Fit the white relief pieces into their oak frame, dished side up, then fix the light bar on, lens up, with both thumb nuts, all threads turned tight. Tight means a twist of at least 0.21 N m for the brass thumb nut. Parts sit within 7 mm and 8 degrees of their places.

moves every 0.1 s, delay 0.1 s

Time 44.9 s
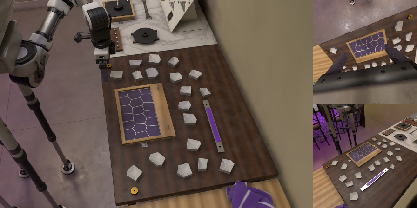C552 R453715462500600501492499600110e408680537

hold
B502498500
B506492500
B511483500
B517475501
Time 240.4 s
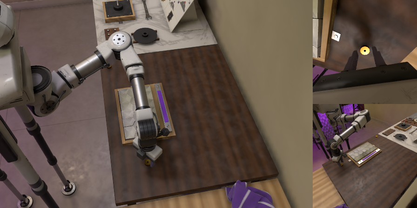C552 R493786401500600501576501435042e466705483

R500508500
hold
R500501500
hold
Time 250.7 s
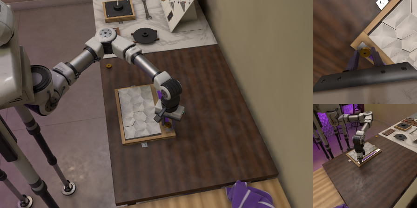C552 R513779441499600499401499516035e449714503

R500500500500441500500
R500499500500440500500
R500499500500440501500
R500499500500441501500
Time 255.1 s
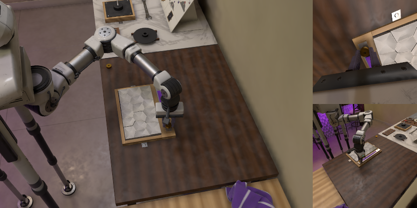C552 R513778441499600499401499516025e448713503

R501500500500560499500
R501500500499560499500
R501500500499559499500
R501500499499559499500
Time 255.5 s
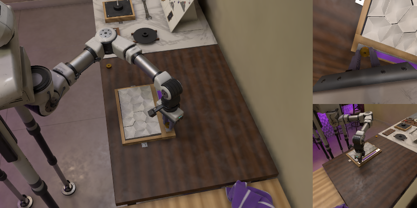C552 R513778441498600500447499585025e449715503

R500500499499560499500
R500500499499560499500
R500500500499560499500
R500500500499556499500
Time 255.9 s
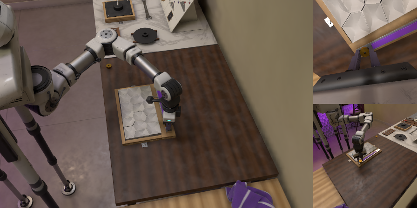C552 R513778441499600502528499596025e449716503

R500500500499536500500
R500500499499514500500
Re499504501
hold
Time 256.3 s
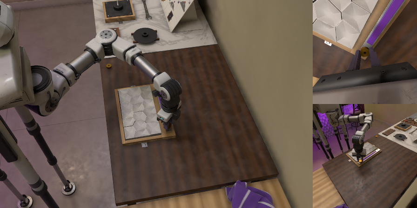C552 R513778441500600502557499582025e449717503

hold
R500500500500500500510
hold
hold
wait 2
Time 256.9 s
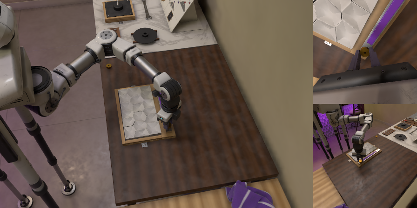C552 R513778441500600502557499582034e449717503

hold
R500500500500497500500
R500500500500477500500
R500500500500455500500
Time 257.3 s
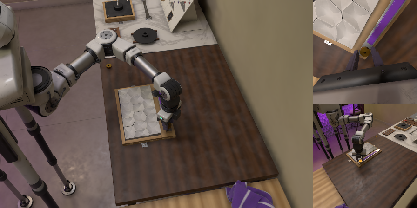C552 R513778441500600501547499588035e449717503

R500500500500443501500
R499500500500441501500
R499500500500440500500e499500501
R500500500500440500500
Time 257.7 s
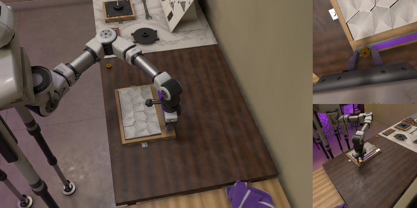C552 R513778441499600501467499594035e449716503

R500500500500441501500
R500500500500441501500
R500499500500441500500
R500500500501440500500
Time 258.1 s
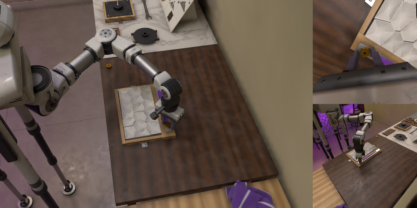C552 R513778441499600499407500538035e448714503

R500500500500440501500
R500500499500441501500
R500500500500441500500
R500500500501441500500
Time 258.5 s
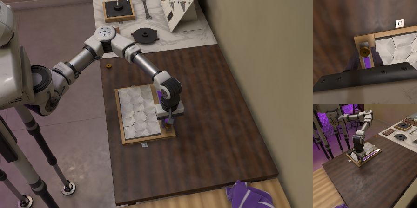C552 R513778441500600499410499456035e448712503

R500500500500440501500e499497500
R500500500500440501500
R500500500500441500500
R500500500501441500500
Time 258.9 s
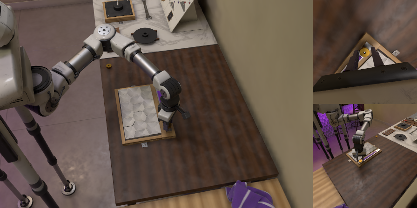C552 R513778441501600499474499404035e448709503

R500500500500441501500
R501500500500440501500
R500500501500440500500e500495499
R500500500501441500500
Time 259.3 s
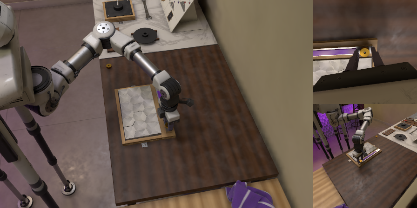C552 R513778441501600500555499416035e448706502

R500500500501441500500
R500500500500440501500
R500500501500440501500
R500500501500444501500
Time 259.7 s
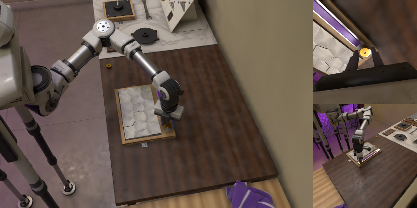C552 R513778441501600501599500486035e448702501

R500500500501464500500
R499500500500486500500
hold
R500500500
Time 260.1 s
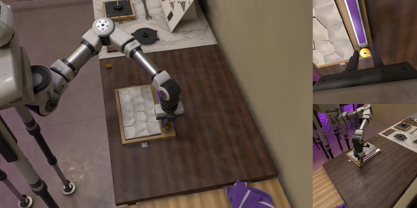C552 R513778441501600501598499518035e448700501

R500500500500500500465
hold
R500500500
hold
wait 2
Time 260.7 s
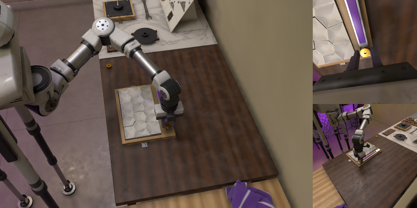C552 R513778441501600501598499518026e448700500

R500500500500504500500
R500500500500524500500
R500500500500545500500
R500500500500557500500
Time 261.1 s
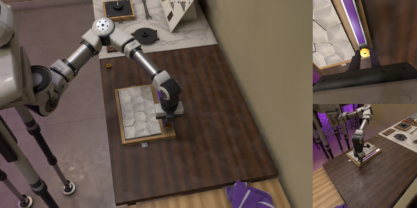C552 R513778441501600501600499496025e448702501

R500500500500559499500
R500500500499560499500
R499500500499560499500
R499500499499559499500
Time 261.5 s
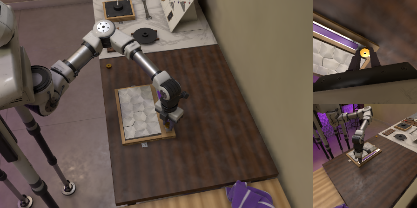C552 R514778441501600500564500423025e448706502

R499500499499559499500
R499500500499560500500
R499500500499560500500
R499500500499559500500e499512503
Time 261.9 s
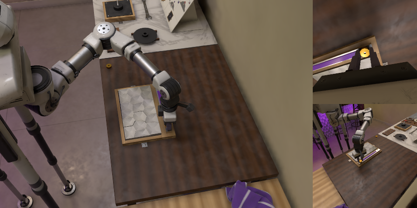C552 R514778441501600500485500401025e448709503

R499500500499559500500
R499500500499560500500
R499500500499560500500
R499500500499559500500
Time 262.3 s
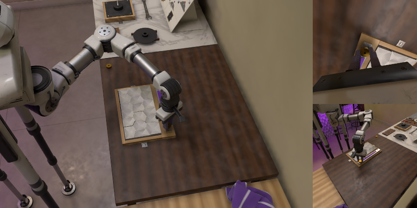C552 R513778441500600500416500446025e448712503

R499500500499559500500
R499500500499560500500
R499500501499560500500
R499500501500560500500
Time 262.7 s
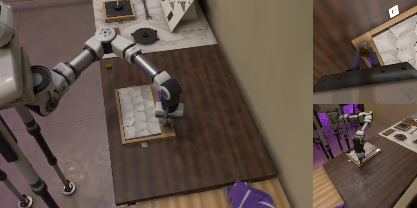C552 R513778441499600500404499527025e448715503

R499500501500559500500
R500500501500559499500
R500500501499559499500
R500500501499560499500
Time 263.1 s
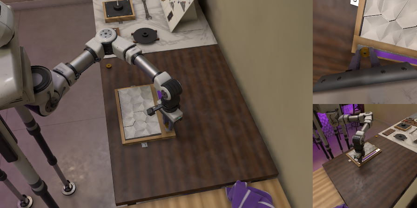C552 R513778441499600501456499590025e449716503

R500500501499560500500
R500500500500560499500
R500500500500555499500
R500500500499536500500
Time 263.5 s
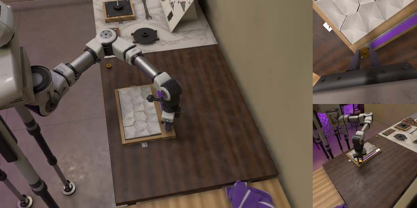C552 R513778441499600501538499592025e449717503

hold
R500500500500503500500
hold
R500500500500500500510
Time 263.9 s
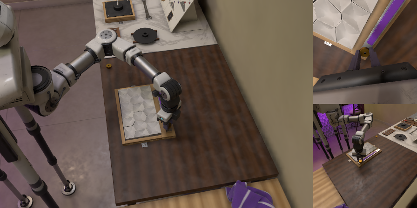C552 R513778441500600501558499582025e449717503

hold
hold
hold
hold
hold
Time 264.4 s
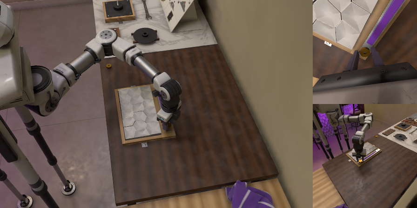C552 R513778441500600501557499582035e449717503

R500500500500496500500
R500500500500476500500
R500500500500455500500e500501500
R500500500500443500500
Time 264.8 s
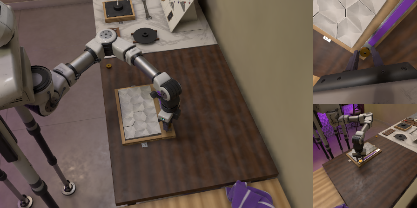C552 R513778441499600501529499596035e449717503

R500500500500441501500
R500500500500441501500
R500499500500441501500
R500499500500440500500
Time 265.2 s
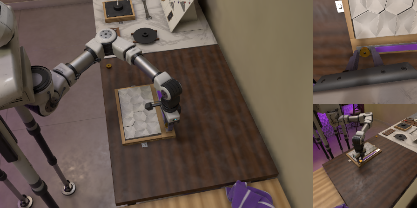C552 R513778441499600500448499585035e449716503

R500500500500440500500
R500501500500441501500e500500500
R500500500500441501500
R500500499501440501500
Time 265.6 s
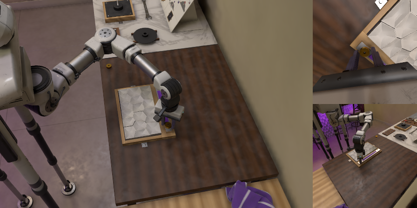C552 R513778441499600499402499518035e448715503

R499500500501440501500
R500500500500441500500
R500500500500441500500
R500500500500441500500
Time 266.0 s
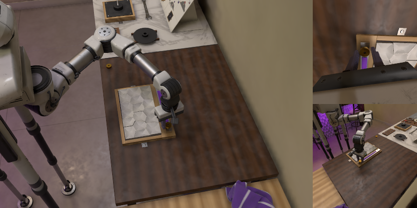C552 R513778441500600499422499438035e448712503

R500500499500441500500
R500500500501440501500e500495499
R500500500500440501500
R501500500500441501500
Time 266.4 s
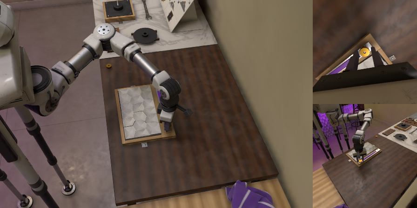C552 R513778441501600499495499400035e448709503

R500500500500441500500
R500500500501440500500
R500500501501440501500
R500500500500441501500e502494497
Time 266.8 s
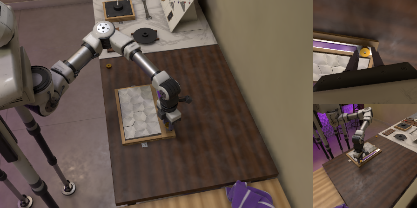C552 R513778441501600500571500430035e448705502

R500500500500441500500
R499500500500441500500
R500500501501444501500
R500500500500464501500
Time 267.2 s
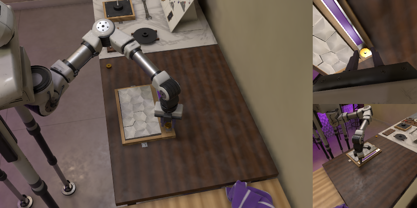C552 R513778441501600501600499505035e448702501

R500500500500485500500
hold
hold
R500500500500501500465
hold
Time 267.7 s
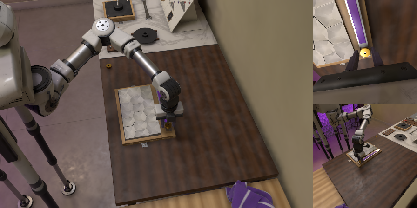C552 R513778441501600501598499518035e448701501

hold
hold
hold
hold
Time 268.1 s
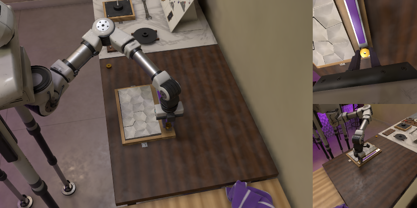C552 R513778441501600501598499517025e448701501

R500500500500504500500
R500500500500523500500
R500500500500545500500
R500500500500557500500
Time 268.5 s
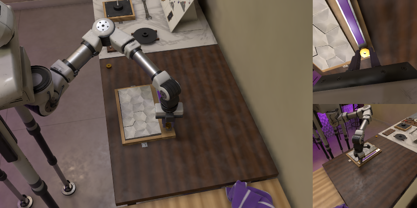C552 R513778441501600501599499486025e448703501

R500500500500559500500
R500500500499560499500
R499500500499560499500
R499499500499560499500
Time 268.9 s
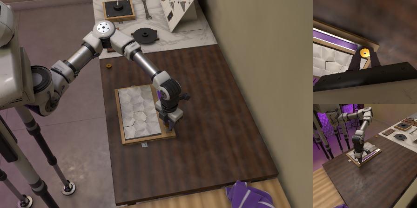C552 R514779441501600500555500417025e448706502

R499499499499559499500
R499499499499559500500
R499499500499560500500
R499499500499560500500
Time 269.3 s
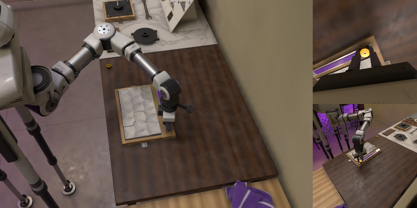C552 R514779441501600500474500403025e448709503

R499499500499560500500
R499499500499559500500
R499499500499559500500
R499499500499560500500
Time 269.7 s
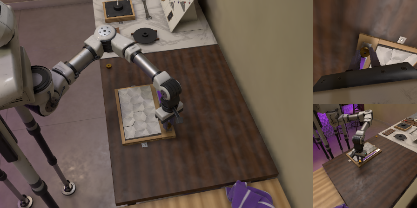C552 R513779441500600500411500455025e448712503

R499499500499560500500
R499499500499560500500
R499499501499560500500
R499499501499559500500
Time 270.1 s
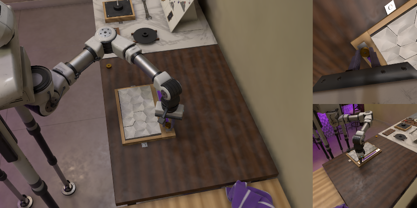C552 R513779441499600500407499538025e449714503

R500499501499559500500
R500499501500560499500
R500499501500560499500
R500499501499559499500e499506501
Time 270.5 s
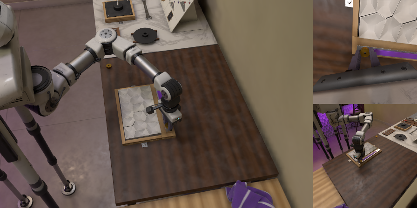C552 R513779441499600501467499594025e449716503

R500499501499559499500
R500499500499560499500
R500499500500556499500
R500499500500536500500
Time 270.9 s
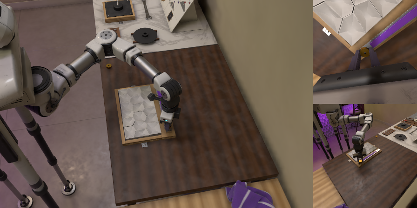C552 R513779441499600501547499588025e449718503

R500499500500515500500
hold
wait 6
R500498500500499500510
hold
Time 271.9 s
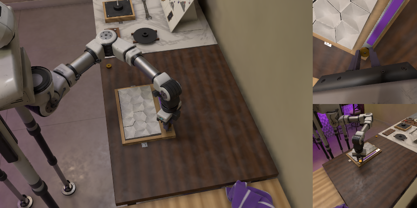C552 R513779441499600502558499581025e449718503

hold
hold
hold
R500501500
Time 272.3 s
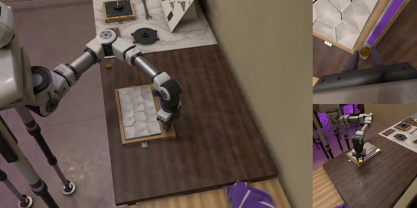C552 R513778441500600501557499582035e449717503

R500501500500488500500
R500500500500465500500
R500500500500447500500
R499500500500441501500e499498501
